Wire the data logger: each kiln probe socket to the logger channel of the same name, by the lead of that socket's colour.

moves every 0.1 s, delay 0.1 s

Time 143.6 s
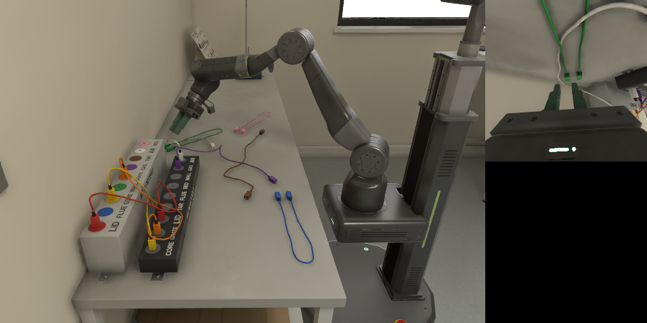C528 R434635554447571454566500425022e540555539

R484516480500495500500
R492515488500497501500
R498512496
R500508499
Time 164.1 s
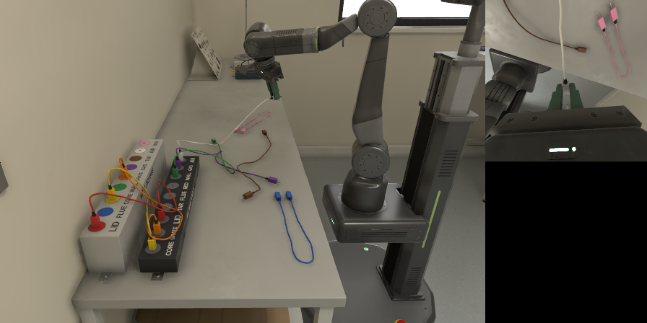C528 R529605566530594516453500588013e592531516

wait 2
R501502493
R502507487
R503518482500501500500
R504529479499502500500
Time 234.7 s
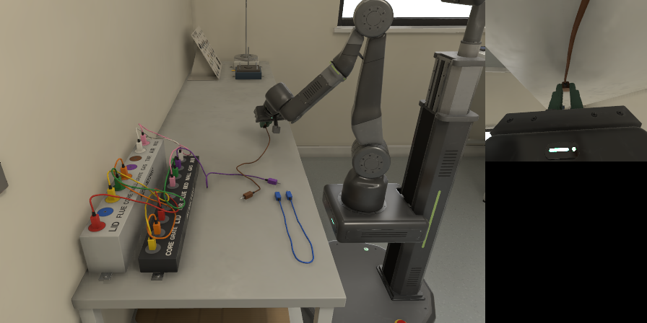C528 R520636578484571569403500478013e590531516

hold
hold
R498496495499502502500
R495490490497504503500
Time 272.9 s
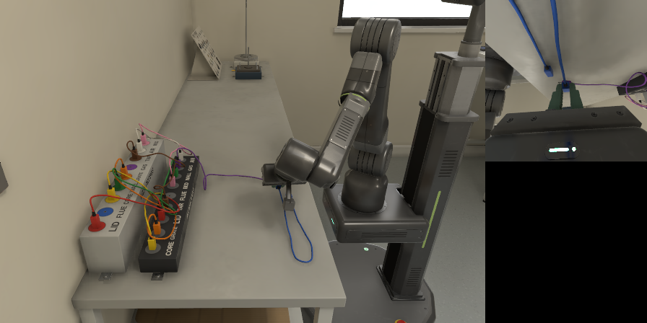C528 R522635463493570571400499491013e579540475

hold
R498498500498502501500
R495496500496504503500
R491493499494506506500
R488491498491509508500
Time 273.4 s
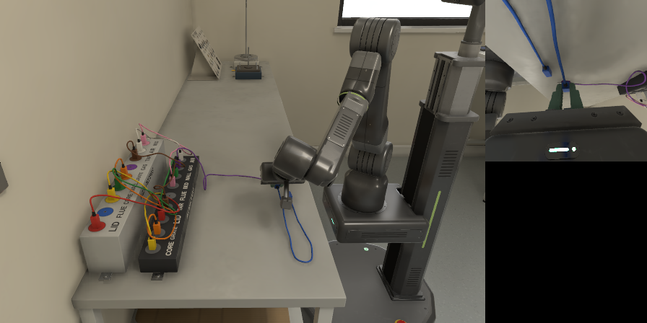C528 R521634463494572569400497494013e578540475

R485489497489510510500
R484488497489511511500
R484489496489511511500
R484489497489511510500
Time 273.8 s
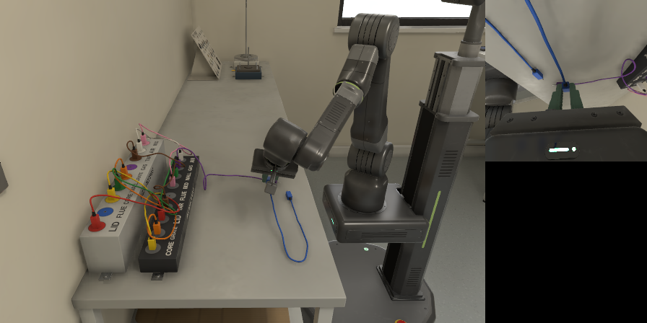C528 R515630462492580559402483510013e579538480

R483488497489510510500
R483488497489511510500
R483490497489511511500
R482493497488511511500
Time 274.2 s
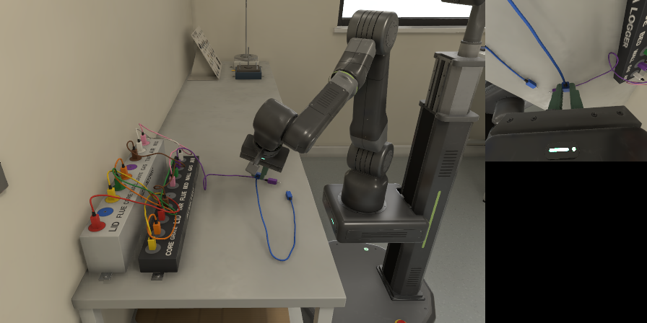C528 R507625460489588547409472530013e579537485

R481496497488511510500
R479498497489511510500
R478500497489510511500
R478501497489510511500
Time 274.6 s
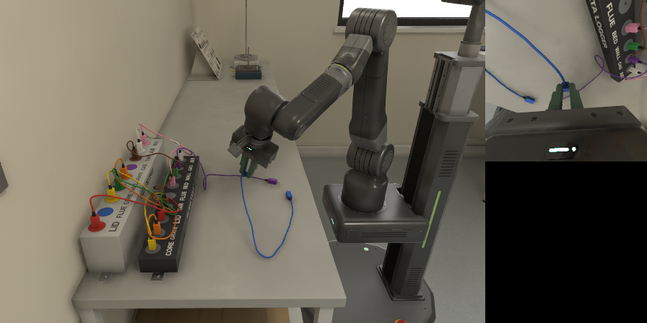C528 R499623458481592534420466550013e579536488

R479500497489511511500
R479500497489511510500
R478500497488511510500
R478500497488511511500
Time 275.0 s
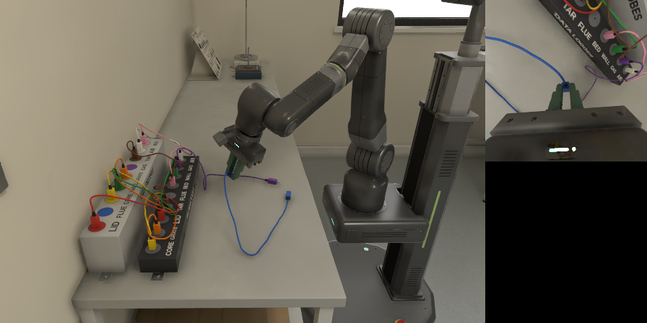C528 R489624457471593523435464567013e578536489

R478499498489511511500
R478499498489510511500
R478500498489511510500
R479500498489511510500
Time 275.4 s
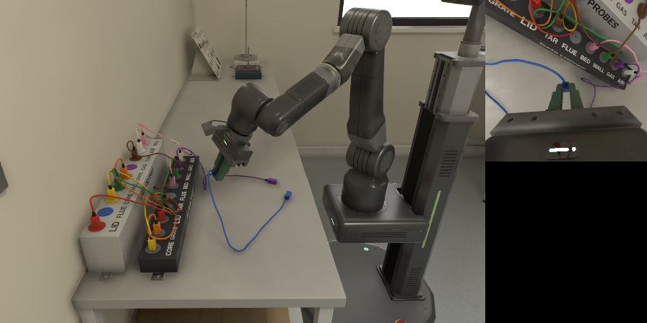C528 R479624455460591513453468582013e577536490

R479499497489511511500
R478498498489511511500
R478498498488511511500
R478499498488510511500
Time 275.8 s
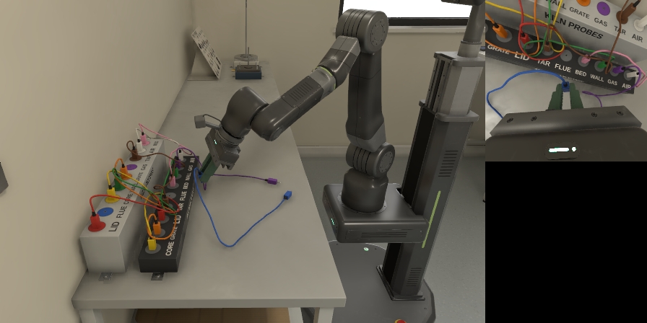C528 R470624454448585506473476593013e574537490

R479499498489510511500
R478499499489511510500
R477499499490510509500
R476501499491508508500
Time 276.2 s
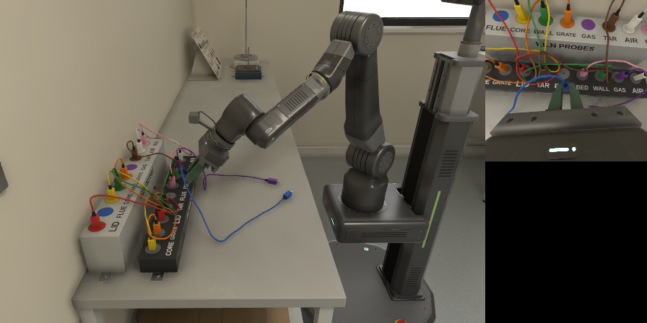C528 R460624453436577502491490599013e570538489

R478505499494506506500
R482509499497503504500
R489510500498501502500
R495507501
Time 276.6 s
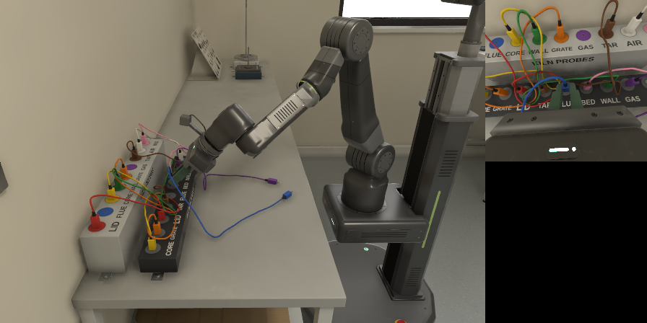C528 R450626452429571501501499600013e564541486

R499503501
hold
hold
hold
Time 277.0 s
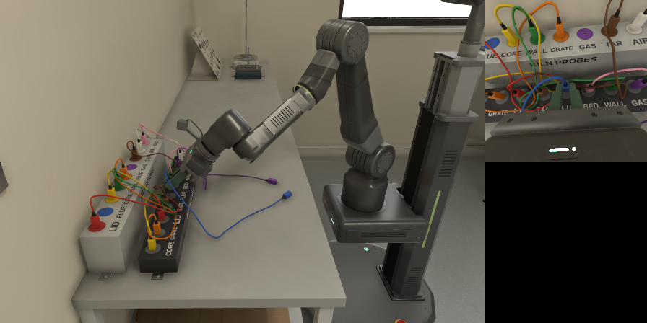C528 R449629452429571501501500600013e562542486

hold
hold
R502498501
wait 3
R501501500
R501502499500500501500
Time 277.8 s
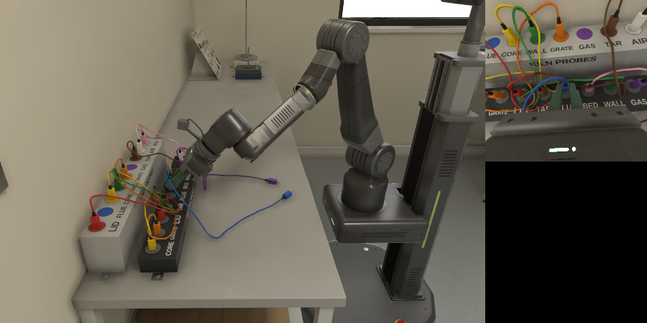C528 R449629452429571501501500600013e562542486

R501504499
R501505500
R501505501
R501504501
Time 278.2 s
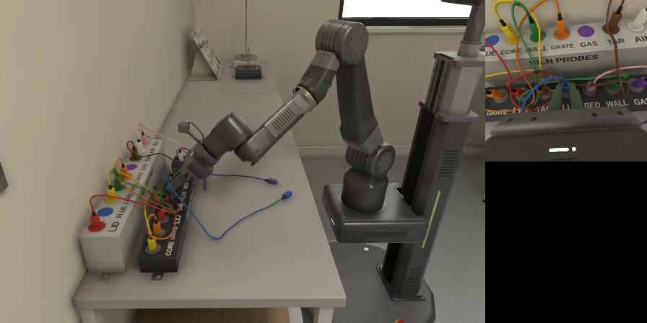C528 R449630451429570501501500600013e561543485

hold
hold
hold
R500506501500501499500
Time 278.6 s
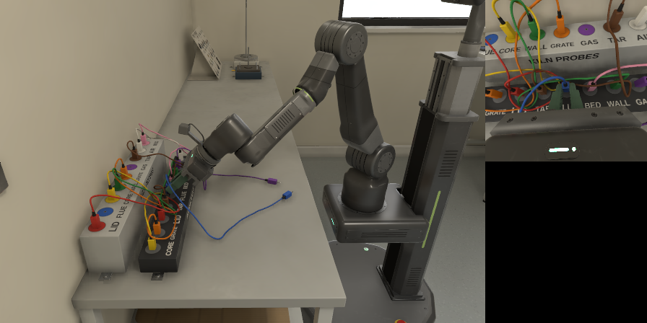C528 R449631451428570501501500600013e561543485

R500511501500501498500
R499513501500500497500
R499514501
R499513501
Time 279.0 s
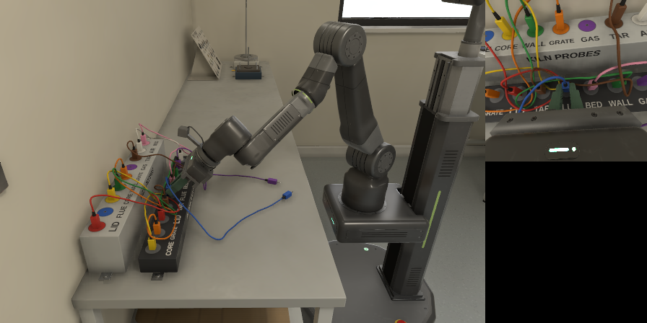C528 R449633451429571501501500600013e559544484

R499512501
hold
R499511501
R500505501501500499500
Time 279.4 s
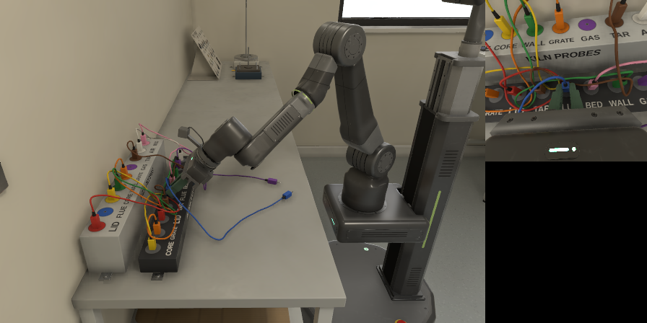C528 R449634451429570501501500600013e559544484

R501498501501500500500
R501497501
hold
hold
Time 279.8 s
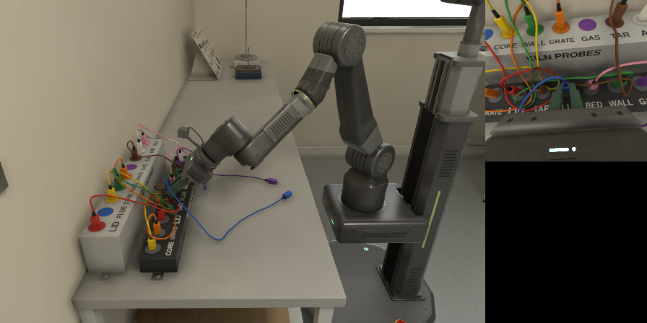C528 R449634451429570501501499600013e560544485

R501497501500500501510
R501497501500500501509
hold
hold
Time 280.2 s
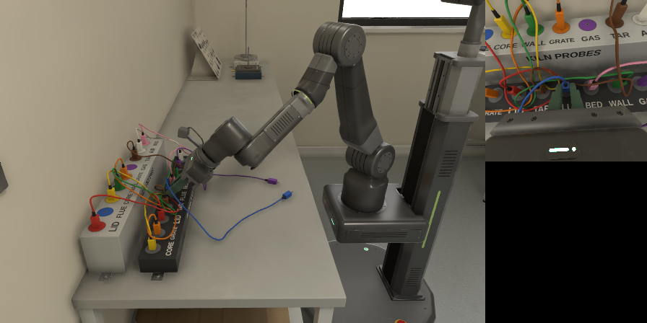C528 R449633451429570501501499600023e560544484

hold
hold
R504496501
R508491501
R516483501
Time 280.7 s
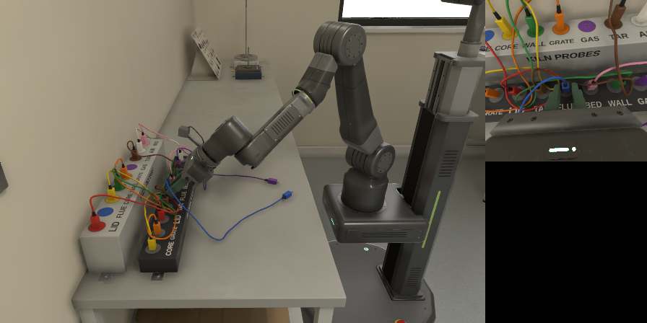C528 R449633452429570501501499600022e560543485

R524476501502500499500
R530475501505500497500
R532481502509499494500
R532488503512498491500
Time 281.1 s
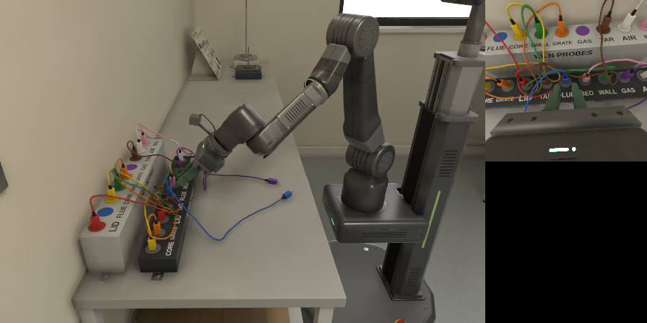C528 R458624452430571504501496600022e570539488

R532493503513497488500
R532498502514497486500
R531500502513496486500
R529502502512496485500
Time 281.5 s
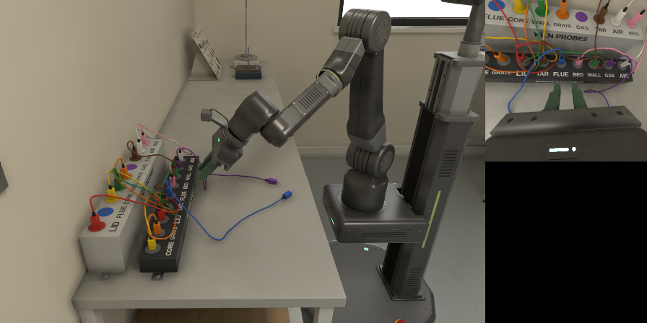C528 R472620453442580515494478597022e576536489

R528503503511495484500
R527505502510495483500
R526504502509495483500
R526504502508495483500
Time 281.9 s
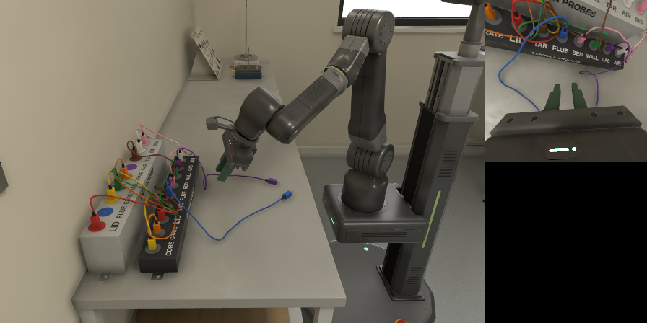C528 R484622453459588525481465591022e578536487

R526503502507494483500
R525503502507494483500
R524503502506494482500
R523502502505494482500
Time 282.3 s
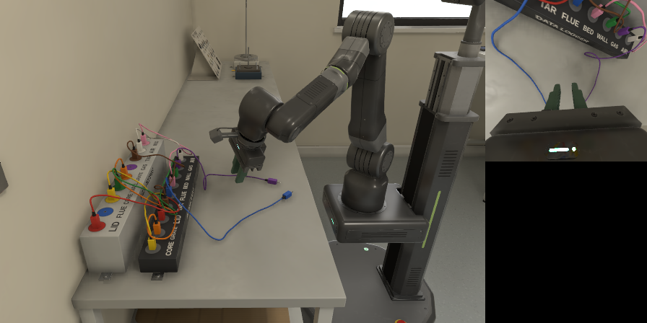C528 R495624454480592533463462585022e577537485

R523502502505494482500
R522502502504494482500
R522502502503493482500
R520503502503494482500
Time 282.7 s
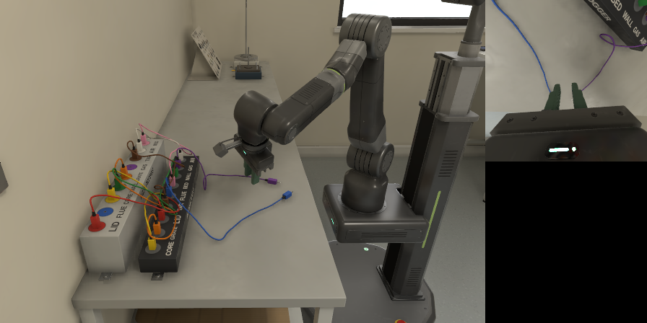C528 R505625454502592539446468578022e574539482

R519505502503494482500
R516507502503495481500
R514508502503495481500
R514510502503496482500
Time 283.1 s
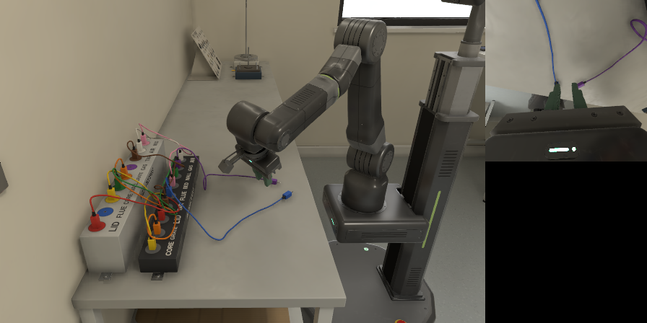C528 R513627454522587544432482571022e570542478

R515512502503496483500
R514512502503496486500
R511511502503497490500
R508506501503499495500
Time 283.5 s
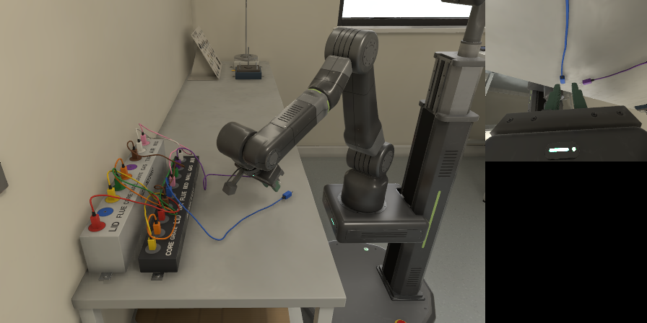C528 R519632455540577550425497566022e564546472

R504503501
R502500501500500500500
hold
hold
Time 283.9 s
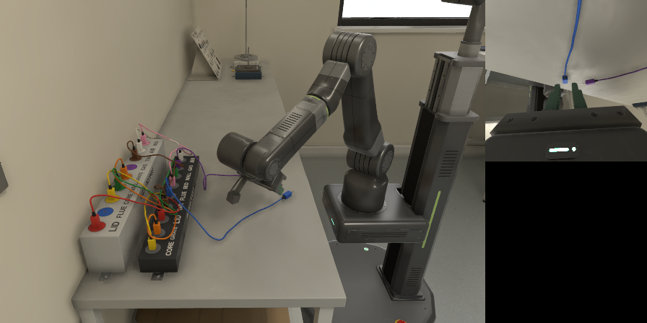C528 R521634455543574552424499565022e563547471

hold
R506503507500501499500
R512507514501502499500
R518511521502504498500
R521515523503505498500
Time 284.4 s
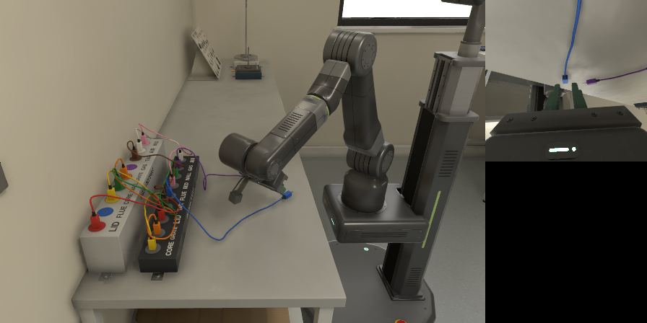C528 R523636458545573552425499566022e564547472

R516516518502503498500
R509515509501502499500
R504512504
R501508502500500500500
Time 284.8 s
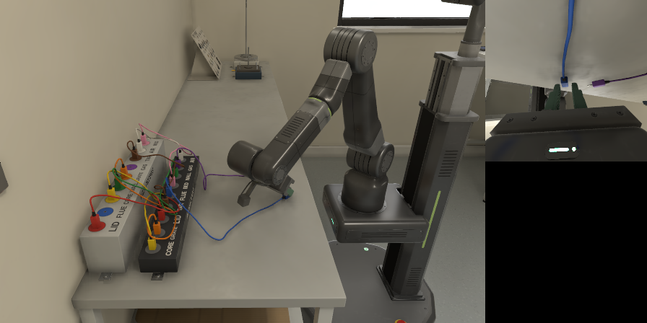C528 R529642465549570551428499570022e564546473

R500504501
hold
hold
R501500501500500500478
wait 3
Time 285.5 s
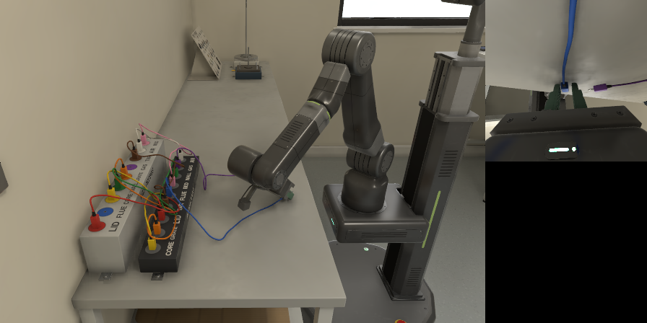C528 R530645465549570552428499570022e563547473

hold
hold
hold
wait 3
R500495501499500501500
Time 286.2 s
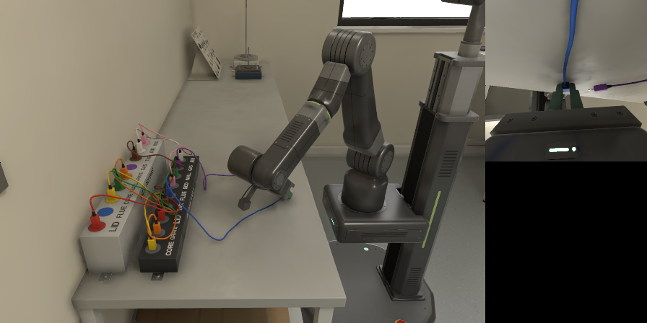C528 R530645465550570552428499570013e563547473

R500486501498500502500
R500479501497500502500
R500477500497500502500
R500482500498500502500
